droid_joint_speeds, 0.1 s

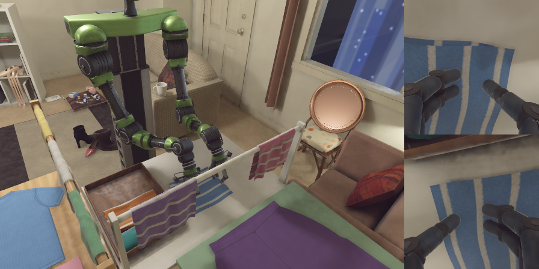R joints -19 23 86 -18 -68 -156, 658 -59 67, 7 -1 -100, -99 8 -7, 27, tips 0 -23 145, 12 21 146, -12 21 146. L joints -13 21 89 -11 -67 -166, 659 107 66, 7 0 -100, 100 1 7, 27, tips 0 22 146, 12 -22 147, -12 -22 147. Torso joints 551. Base. Camera 1305 -536 1004, -63 50 -59, 60 80 5

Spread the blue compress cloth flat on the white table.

[0.08, 0.43, -0.68, 0.06, 0.12, -0.01, 0.79, 0.000, 0.000, 0.000, 0.000, 0.000, 0.000, 0.000, 0.000, 0.000, 0.05, 0.46, -0.72, 0.05, 0.09, -0.05, 0.78, 0.000, 0.000, 0.000, 0.000, 0.000, 0.000, 0.000, 0.000, 0.000, 0.000, 0.000, 0.000, 0.00]
